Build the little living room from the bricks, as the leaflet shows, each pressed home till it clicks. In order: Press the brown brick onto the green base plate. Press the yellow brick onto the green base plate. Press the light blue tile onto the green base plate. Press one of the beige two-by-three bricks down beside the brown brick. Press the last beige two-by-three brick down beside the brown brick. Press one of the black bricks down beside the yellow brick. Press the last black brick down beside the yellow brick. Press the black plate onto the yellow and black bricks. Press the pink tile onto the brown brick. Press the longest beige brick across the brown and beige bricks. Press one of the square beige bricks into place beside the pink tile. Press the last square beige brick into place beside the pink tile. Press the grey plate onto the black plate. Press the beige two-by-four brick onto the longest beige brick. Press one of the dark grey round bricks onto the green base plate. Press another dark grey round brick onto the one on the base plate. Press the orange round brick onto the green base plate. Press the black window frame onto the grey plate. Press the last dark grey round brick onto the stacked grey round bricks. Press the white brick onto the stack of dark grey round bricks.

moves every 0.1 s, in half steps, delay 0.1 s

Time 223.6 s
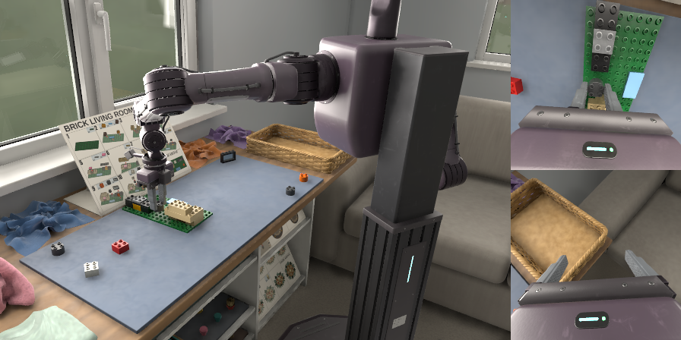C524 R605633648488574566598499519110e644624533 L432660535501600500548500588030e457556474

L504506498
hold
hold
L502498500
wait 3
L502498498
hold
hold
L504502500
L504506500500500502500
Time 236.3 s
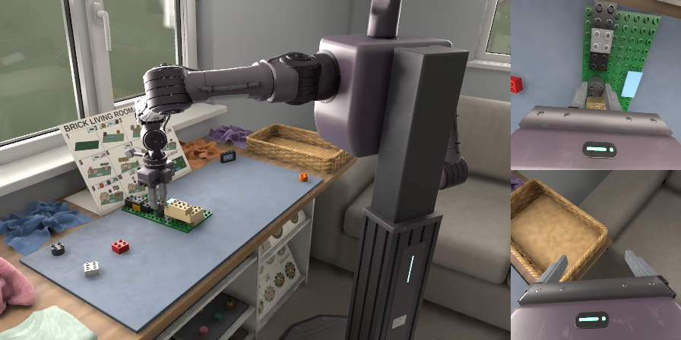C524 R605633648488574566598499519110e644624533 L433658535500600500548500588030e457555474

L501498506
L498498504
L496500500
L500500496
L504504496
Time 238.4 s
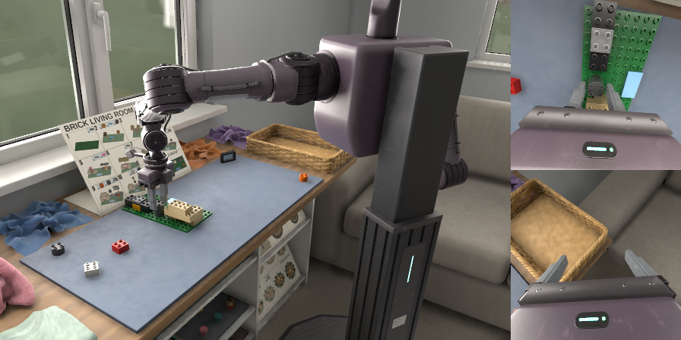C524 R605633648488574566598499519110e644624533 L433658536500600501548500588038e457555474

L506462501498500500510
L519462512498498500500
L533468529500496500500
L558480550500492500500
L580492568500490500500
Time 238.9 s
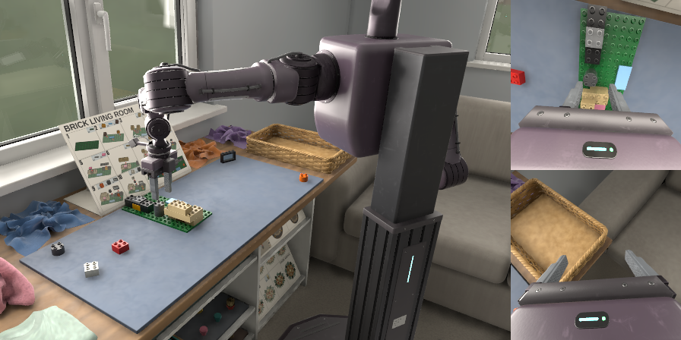C524 R605633648488574566598499519110e644624533 L437650540499600500546500589048e456554475

L597498577500490500500
L603498582500488500500
Re502502502 L609498581500488498500e483488595
L613498581500488498500
L613496577500486500500
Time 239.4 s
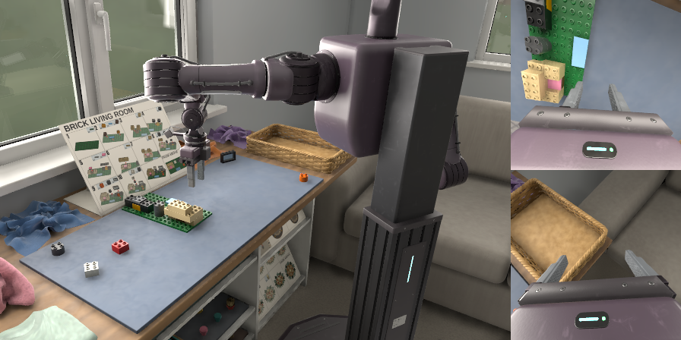C524 R605634648488574566598499519110e644624533 L464649562500600500536500593048e452552499

L616498573500486500500
L620498572502488500500e519502618
L620498570502488500500e529502621
Re496502504 L620498568500486500500e541506620
L623500564500486498500e551510617
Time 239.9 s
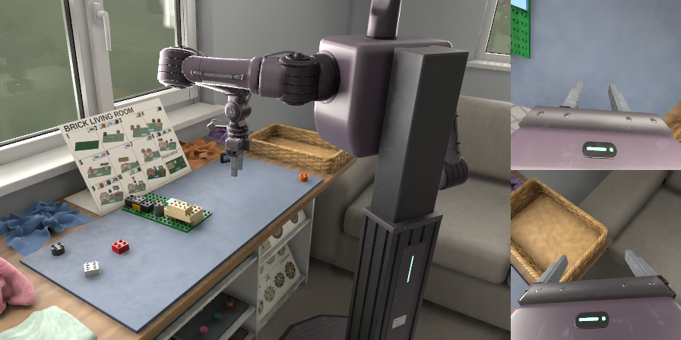C524 R605633648488574566598499519110e644624533 L496649583499600500524500597048e458553531

L625500560500488498500e562506614
L625500556502488500500e576494608
L626508552502488500500e587504603
L622518548500488500500e594520589
L611528541500490500500
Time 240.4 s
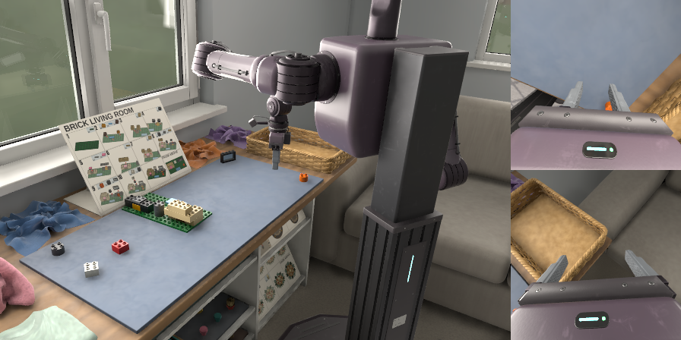C524 R606633648488574566598499519110e644624533 L531651599500600500512500599048e480555560

L596534531502490498500
L566530520
L539522512502496500500
L518514504
L504508498
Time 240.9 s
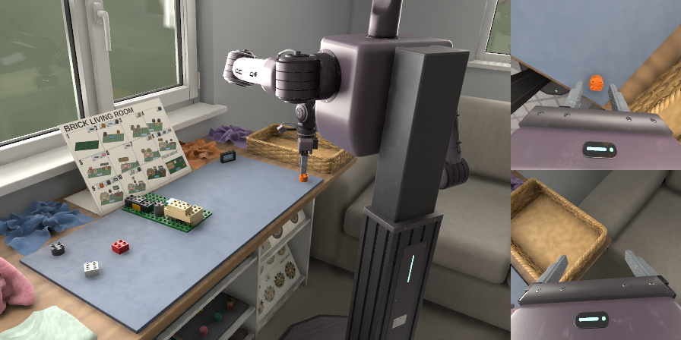C524 R606634649488574566598499519110e645624533 L550659606499600500505500600048e494561568

hold
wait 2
L500498498
hold
L498498498
L496500496
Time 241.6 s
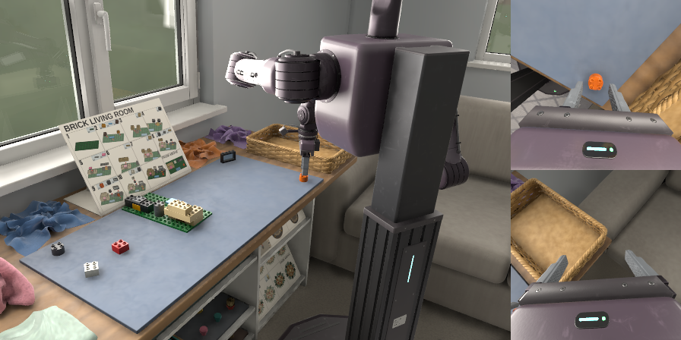C524 R606634649488574566598499519110e644624533 L550659606500600500505500600048e494562568

hold
hold
hold
L498506496500502498500
L498516496498504498500
L498522496
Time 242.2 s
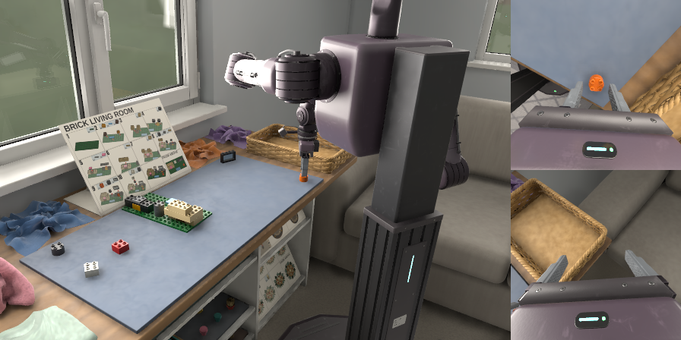C524 R606634648488574566598499519110e644624533 L550661605500600500507500600048e494563568

L500524498500502500460
L498518496502500500460
L498510498502500500460
L498504498500500500460
L500500498500500500469
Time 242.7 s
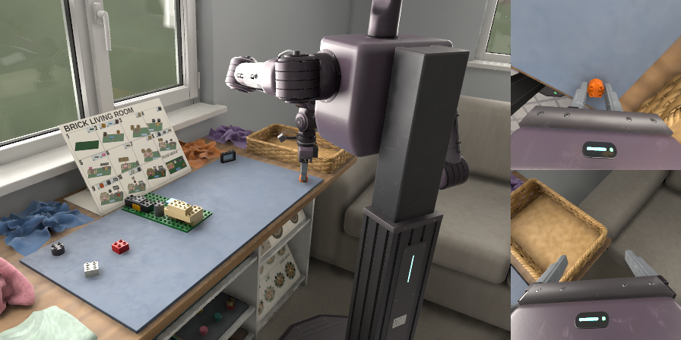C524 R606634648488574566598499519110e644624533 L550665605500600500507500600031e495565568

hold
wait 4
L492494495500496500500
L481486492500490500500
L455472484500474500500
L426462473500456500500e433480464
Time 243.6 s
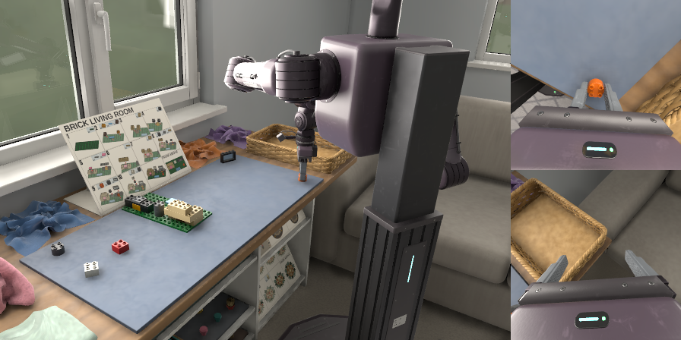C524 R606634649488574566598500519110e644624533 L547663604500600500501500600030e489564566

L399464462500442500500e411478441
L382472457500432500500e405486423
L374482454500426500500e414496414
L374492454498424500500e424498409
L374500454498424500500e433496403
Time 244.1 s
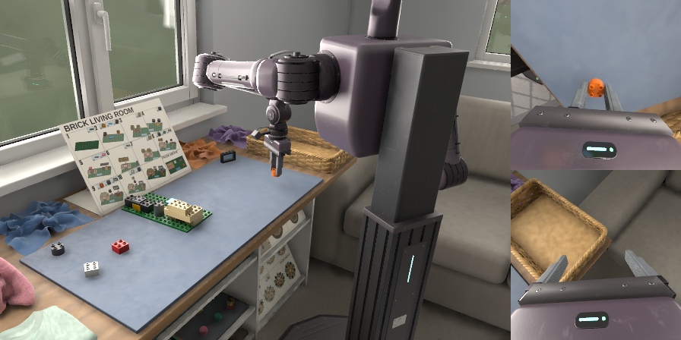C524 R605633648488574566598499519110e644624533 L517656594500600500443500582030e466560544

L374500454500424500500e445494404
L374500456500426500500
L374500456500426500500
L374498456500426502500
L374498454498424502500
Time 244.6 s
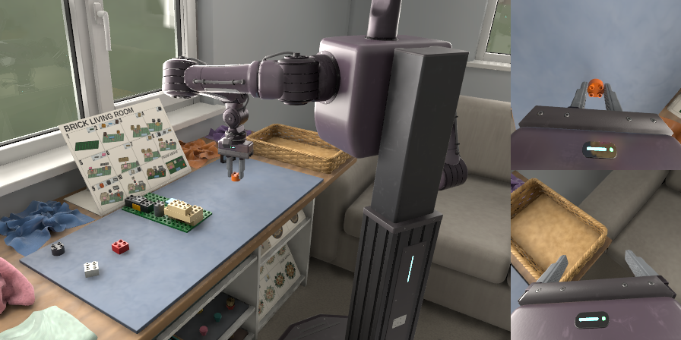C524 R605633648488574566598499519110e644625533 L482656582501600500403501524030e454559517

L374498456500424500500
L376500456500426500500e493492443
L376500456500426502500e496490459
Re502500504 L375498458500426502500
L379498459500428500500
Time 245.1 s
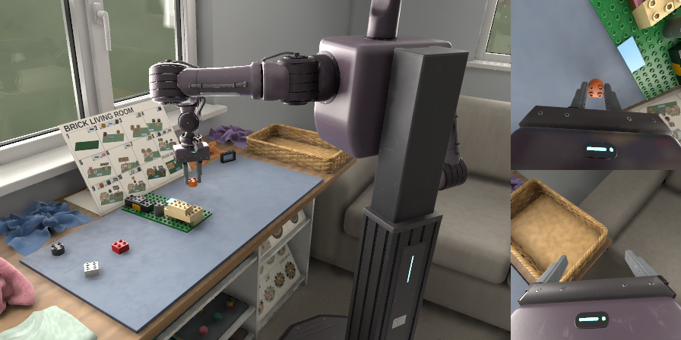C524 R605634648488574566598499519110e644625533 L447657570500600500412500453030e452558502

L387500461500432500500
L409508465500444502500
L434514476500460502500
L461516486500476502500
L484514495500488502500
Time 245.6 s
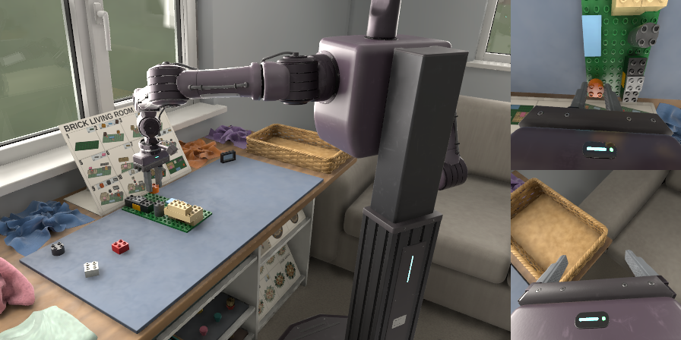C524 R605633648488574566598499519110e644625533 L421659561501600500447500415030e452559502

L496508498
L500504498
hold
hold
hold
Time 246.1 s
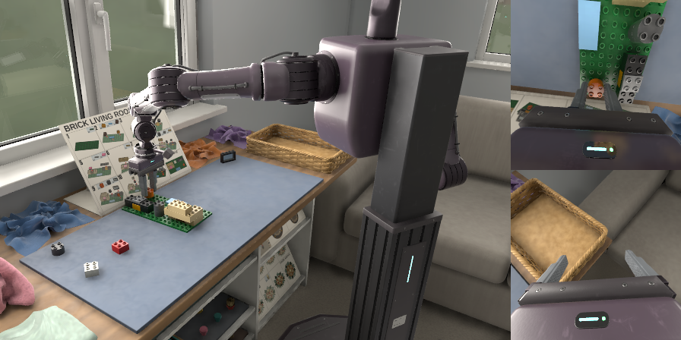C524 R605633648488574566598499519110e644625533 L419661561500600500449500414030e452560502

hold
L504498500
L506496501
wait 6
L504502500
L504508498
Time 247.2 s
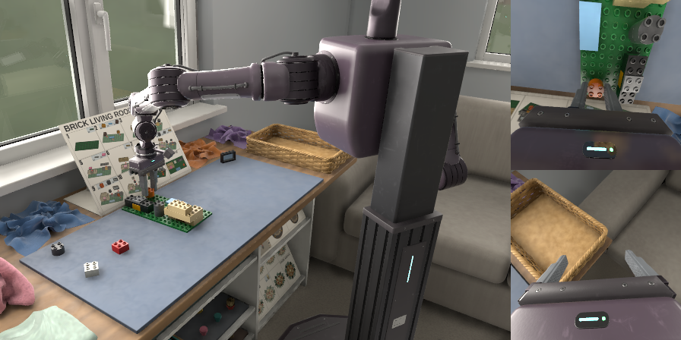C524 R605633648488574566598499519110e644625533 L420661561500600500449500414030e452560502

L504508498
L504506498
L504502498
L506500497
L506500501
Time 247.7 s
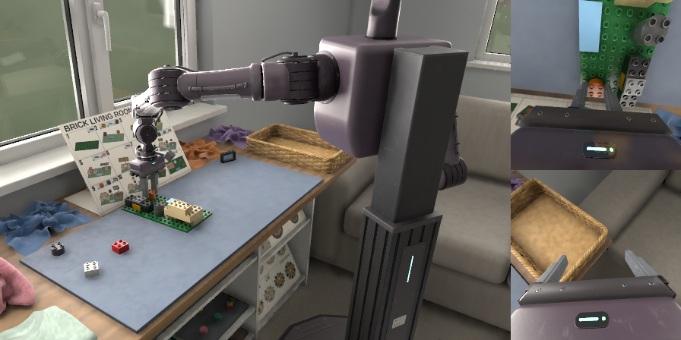C524 R605633648488574566598499519110e644625533 L420663561500600500449500414030e452561502

L502500502
L500500504
L496500500
L498500496
L501500492
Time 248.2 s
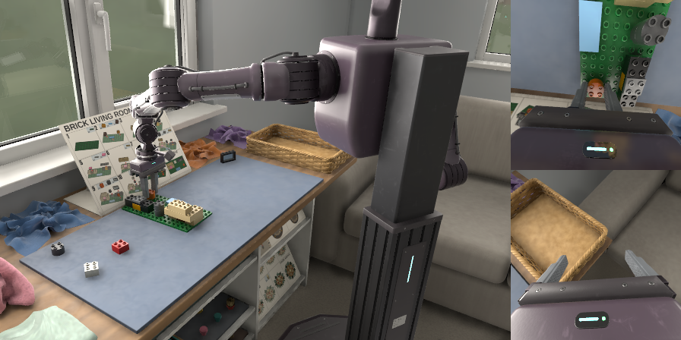C524 R605634648488574566598499519110e644625533 L420663561500600500449500414030e452561503

L503502494
L504504498
L504512500
L504520500
hold
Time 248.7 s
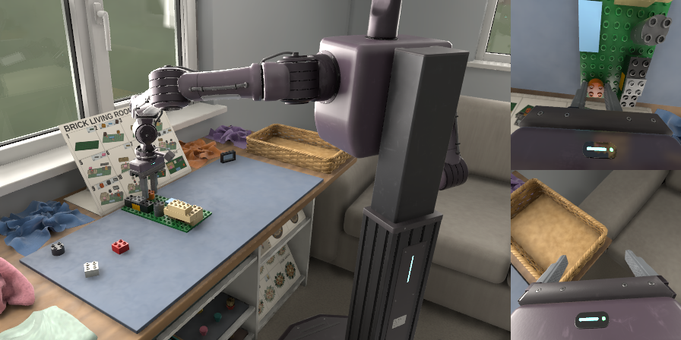C524 R605633648488574566598499519110e644624533 L420664561500600500449500414030e452561503

L504514498
hold
hold
L504506498500500498514
L504498498500500498508
hold
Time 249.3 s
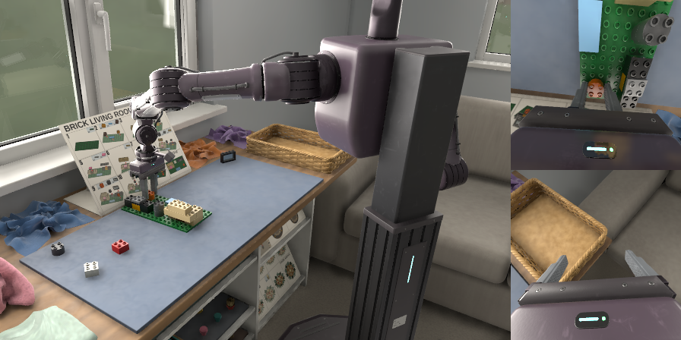C524 R605634648488574566598499519110e644625534 L420664561500600500449500414032e452561503

L502496500500500500500
hold
hold
L504498498
hold
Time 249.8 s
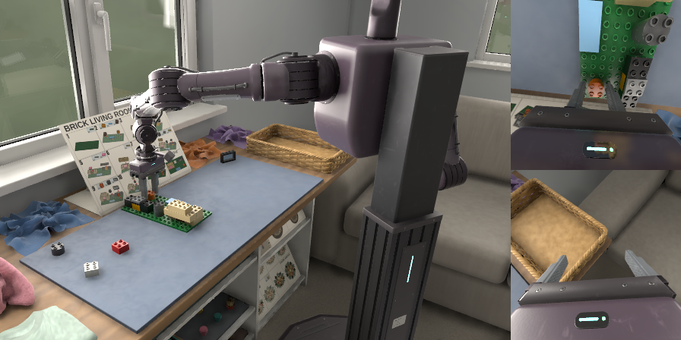C524 R605633648488574566598499519110e644625533 L420664561500600500449500414038e452561503

hold
hold
L502490500
L502482500
L502466500
L506454501500502500500
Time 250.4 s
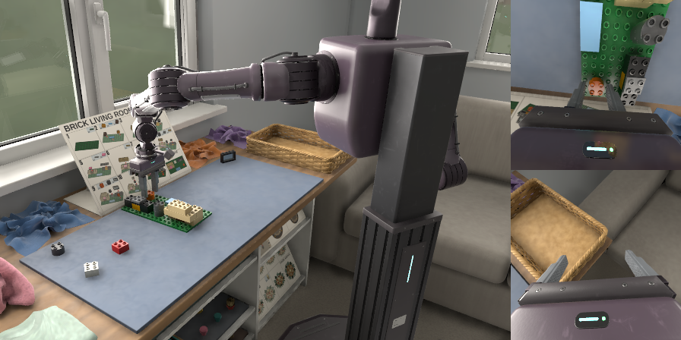C524 R605633648488574566598499519110e644625533 L420660561500600500449500414038e452560502

L517450514500512500500
L531454529500524500500
L553468555500542500500
L573482573500558500500
L584492588500566500500e506494569
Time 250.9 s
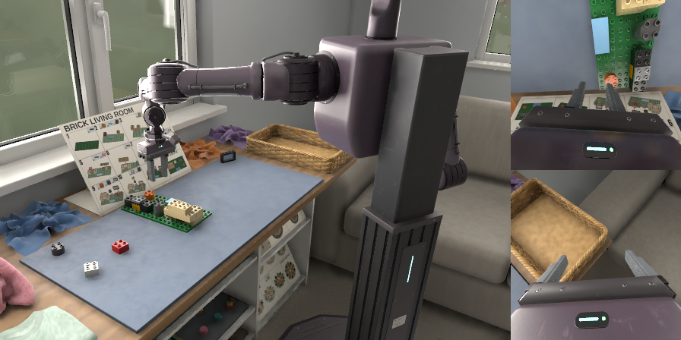C524 R605633648488574566598499519110e644625533 L431650572500600501425501433038e452558506

L588496591500570500500e508494583
L592498593500574500500e516498590
L592498591500574500500e524498589
L590498593500572500500
L590498593500572500500
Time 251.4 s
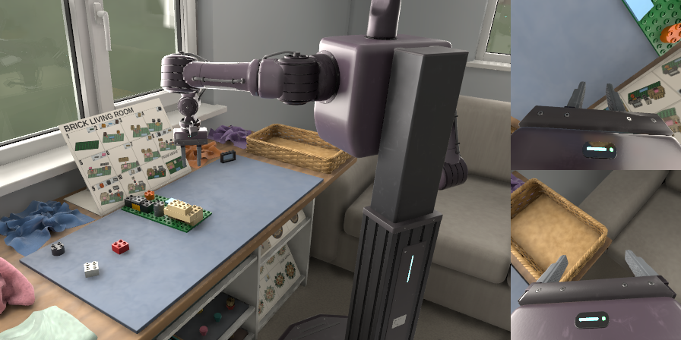C524 R605633648488574566598499519110e644624533 L455650598500600500400500496038e457556529

L592498593502572500500
L590498591502572500500
L586498588500570500500
L581498582500566500500e578492592
L566498566502554500500
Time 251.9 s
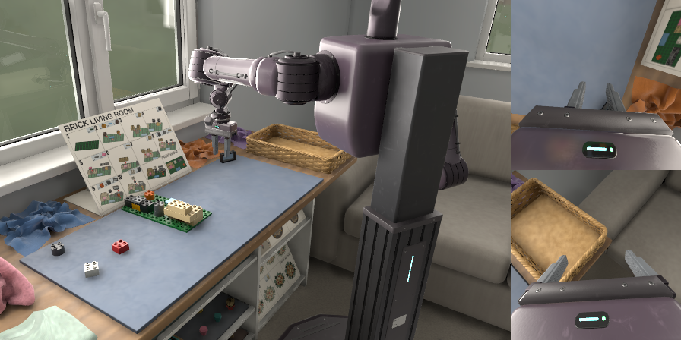C524 R605634648488574566598499519110e644624533 L479650623501600499420501560038e474556554

L548496549502538500500
L527496529502524500500
L513498511502512500500
hold
L500500498500500500500
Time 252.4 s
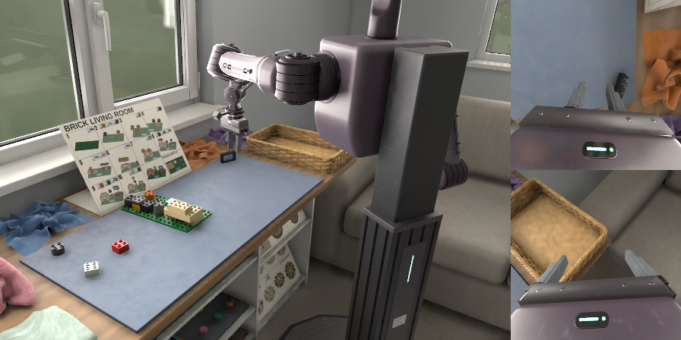C524 R606634648488574566598499519110e644624533 L486650631500600500434500575038e482555561

hold
hold
hold
hold
L498498496
L499498494
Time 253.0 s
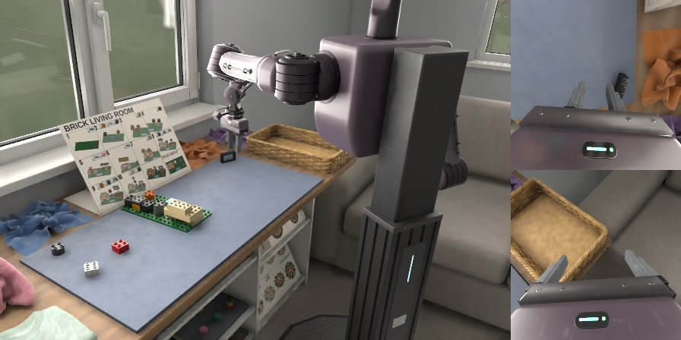C524 R606634648488574566598499519110e644624533 L486650631500600500434500575038e482555562

hold
hold
hold
L500500498 B503503497
B513511489
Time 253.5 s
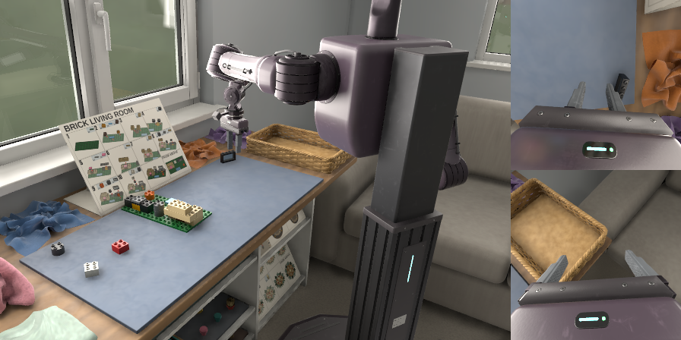C524 R606634648488574566598500519110e644624533 L485650631500600500434500575038e481555562

B524521480
B531528474
B530527475
B523520481
B510509491
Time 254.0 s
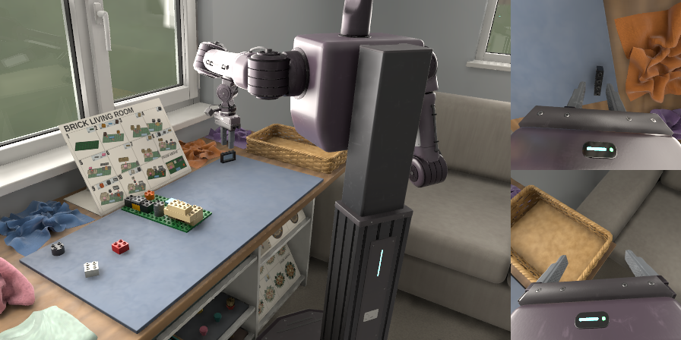C524 R598634655494574566599499511110e628624536 L477652647501600499441501580038e469556578

hold
hold
hold
hold
hold
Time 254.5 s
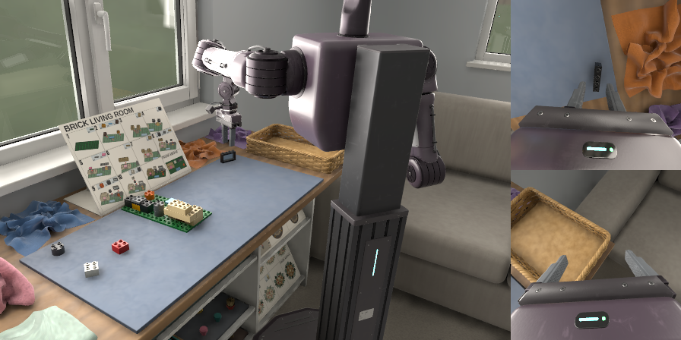C524 R600634654493574567599500510110e628624535 L479650647500600500441500581038e469555578

hold
hold
hold
hold
L500500498500500500494
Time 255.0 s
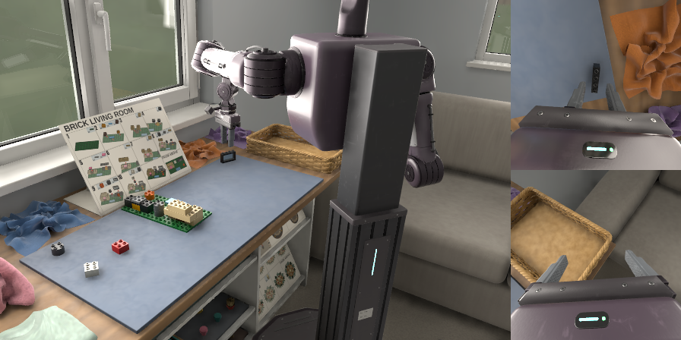C524 R600634654493574567599499510110e628624535 L478650647500600500441500581038e469555578

hold
hold
L500498496500500500504
hold
hold
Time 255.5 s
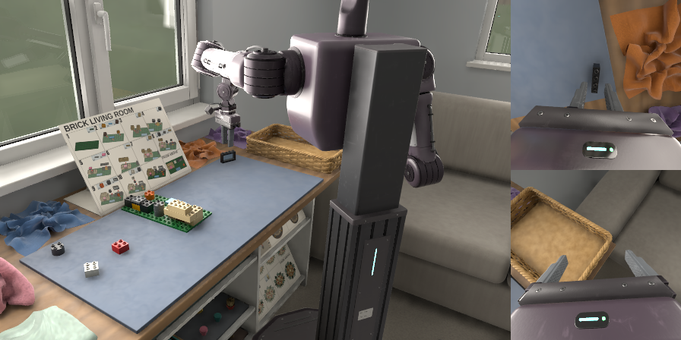C524 R600634654493574567599499510110e628624536 L478651647500600500441500581032e469556578

L500500498
L500506498
L500512496
L501516494
L501516494
L500510496
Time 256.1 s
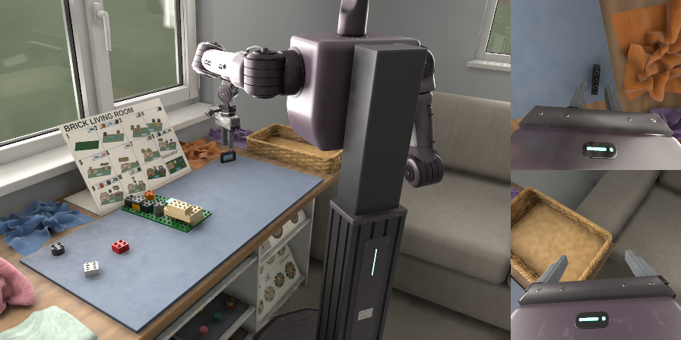C524 R600634654493574567599499510110e628624536 L478654647500600500441501581032e469558578

L500504498502500500500
hold
hold
hold
L502508496
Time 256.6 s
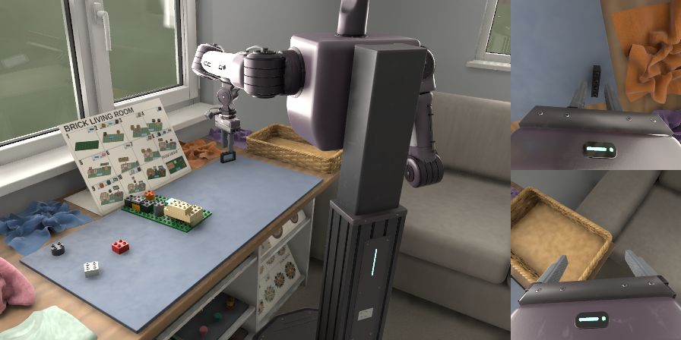C524 R600634654493574567599499510110e628624536 L478655647500600500441500581032e469558578

L502518496
L502526496
L500526498500498502468
L500520498
L502512498500500500500
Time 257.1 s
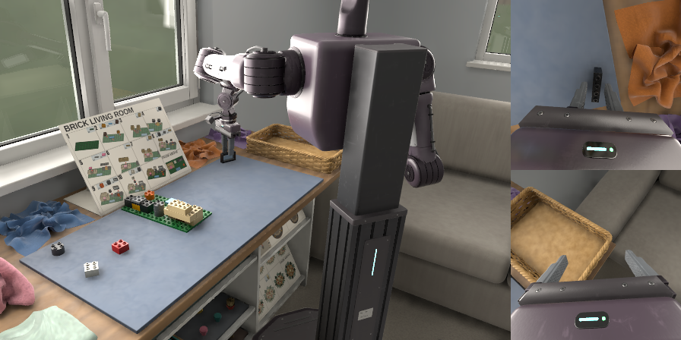C524 R600634654493574567599499510110e628624536 L479661647500600500440500580032e471562579

hold
hold
hold
hold
hold
hold
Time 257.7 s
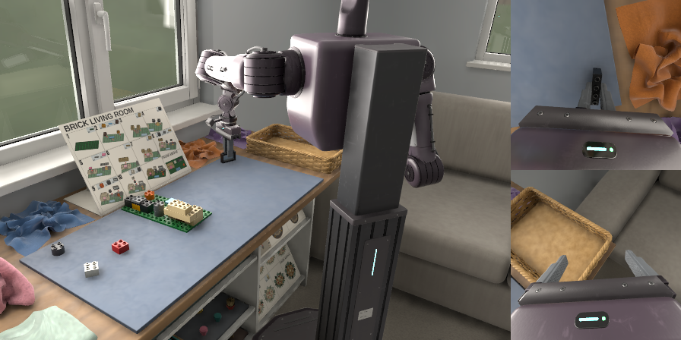C524 R600634654493574567599499510110e628624536 L479662647500600500441500580014e471562579

L495490491500502500500
L490480481500506500500
L476464458500512500500
L458450432500520500500
L442442408500528498500
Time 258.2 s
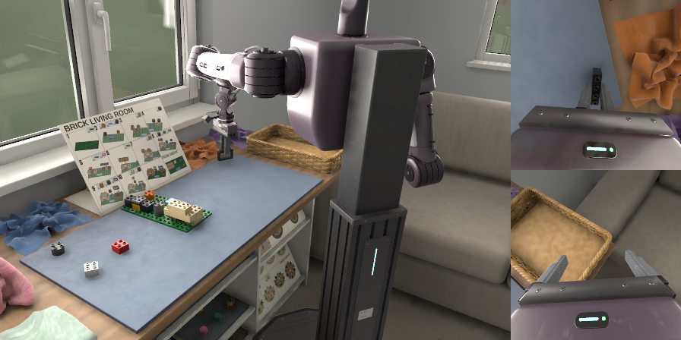C524 R600634654493574567599499510110e628624535 L473655638499600500448499586014e459556571

L434446391500534498500e412450405
L430458385498536500500
L429470383498536500500
L428486385498536500500
L430496385498536500500
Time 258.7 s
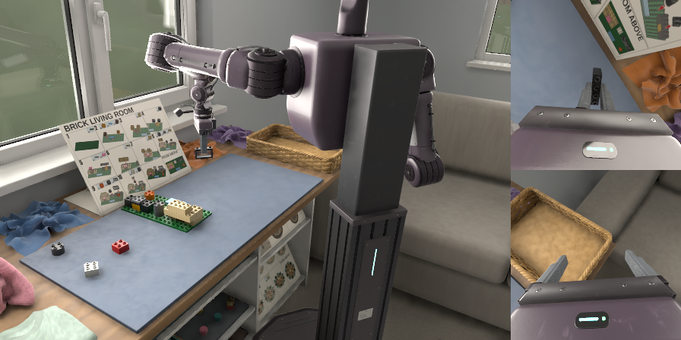C524 R599634654493574567599499510110e628624535 L454645608500600500479500598014e439547541

L430498385500536500500
L430498385500536500500
L430498385498536500500
L430498385498536500500
L430500385500536500500
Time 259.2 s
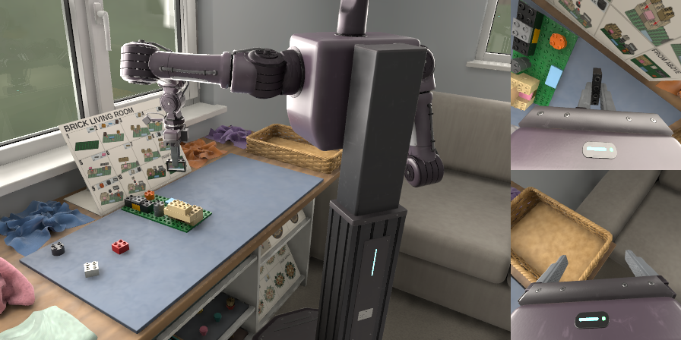C524 R599633654493574567599499511110e628624536 L435645576500600500514500599014e434550507

L432500387500536500500
L434498391500536502500
L437500398500534502500
L450506415498528500500
L464514436498520500500
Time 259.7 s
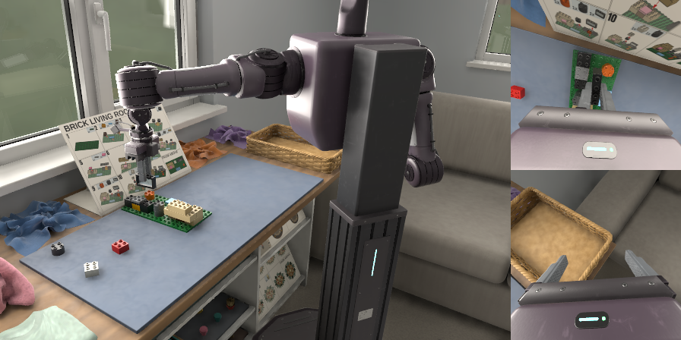C524 R599633654493574567599499510110e628624536 L417646548501600500543499590014e441557482

L479516464500512502500
L490514483500506502500
L497508494
L502502498
hold
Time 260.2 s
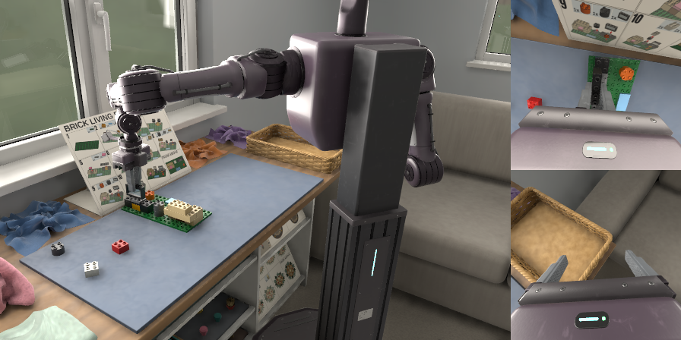C524 R599634654494574567599499510110e628624536 L414649543500600500549500587014e442557479

hold
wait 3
L504498502
hold
L504498500
hold
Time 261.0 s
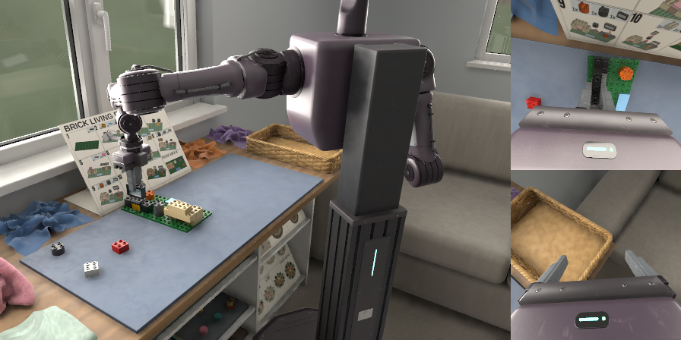C524 R599634654494574567599499510110e628624536 L414649544500600500549500587014e442557480

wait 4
L502504498
L502510498
L502510498500502500500
L502506498
L504502502
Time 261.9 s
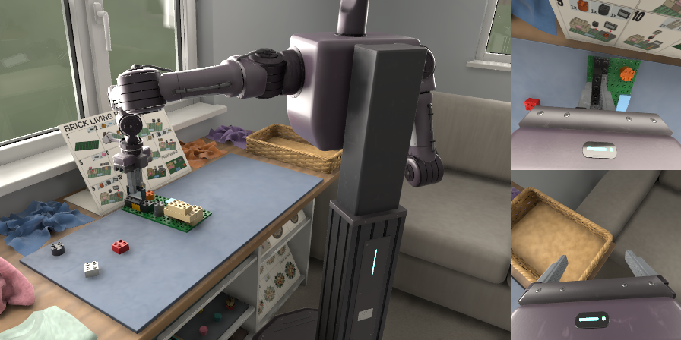C524 R599633654494574567599499510110e628624536 L414651543500600500549500587014e441557480

hold
L502500502
L498498500
L498498496
L501498492
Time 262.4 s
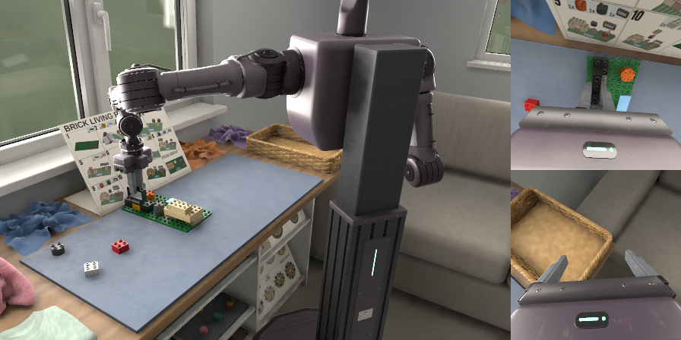C524 R599634654494574567599499510110e628624536 L414652544500600500549500587014e441557481

L507498495
L508498497
L506500501
L502504502
L500508502
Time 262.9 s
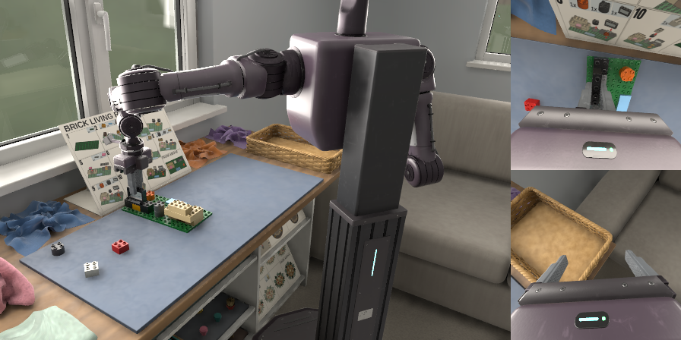C524 R599633654494574567599499510110e628624536 L414652543500600500549500587014e441557480

L500512502
L500510500
L500510500
hold
hold
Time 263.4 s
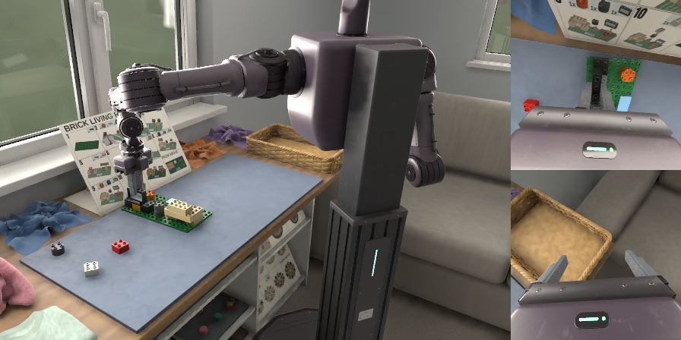C524 R600634654493574567599499510110e628624536 L414652543500600500549500587014e441557481

L502504500500500500515
L502498498500500500508
hold
hold
L504496498
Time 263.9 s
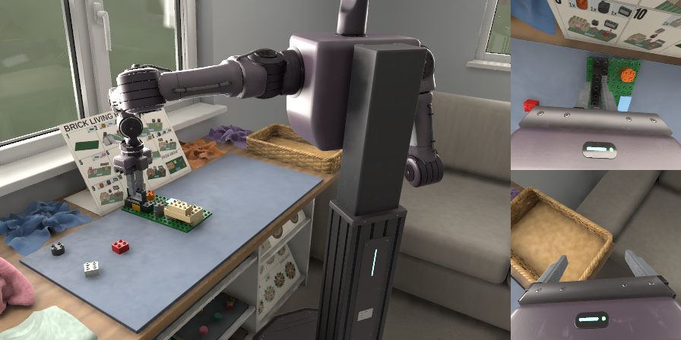C524 R599634654494574567599499510110e628624536 L414652543500600500549500587029e441557480

hold
hold
hold
hold
hold
